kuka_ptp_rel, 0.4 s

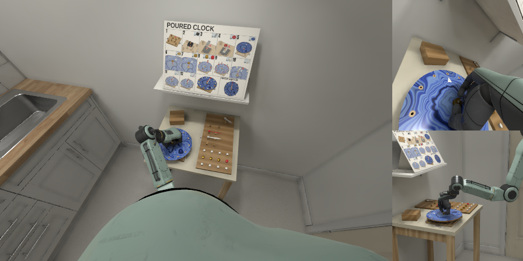R joints -9 15 97 -39 -97 65, 619 -39 46, 2 -4 -100, 40 -91 5, 11, tips 22 35 129, 23 78 131, 8 52 89, -13 48 79. Torso joints 709. Base. Head -17 53. Camera 103 -22 822, 58 -18 -80, -30 -96 0

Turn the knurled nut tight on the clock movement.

PTP_REL {A1 6.83, A2 -6.32, A3 8.51, A4 16.45, A5 15.61, A6 -31.84}
GRIP(10.5)
SET_middle({middle_x 0.0, middle_y 0.0, middle_z 1.2})
